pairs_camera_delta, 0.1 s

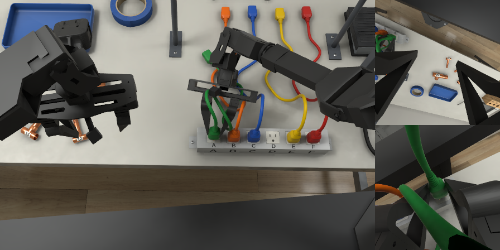R 60 12 831, -18 97 15, -97 -20 13, 25. L -143 4 595, 2 40 92, -99 15 -4, 66. Camera 840, 0 -38 -93

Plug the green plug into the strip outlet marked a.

R: position x=+0 y=+1 z=+2 rotation rx=+0.3 ry=+0.2 rz=-0.1 grip=-4 | L: position x=+0 y=+0 z=+0 rotation rx=+0.1 ry=+0.0 rz=+0.0
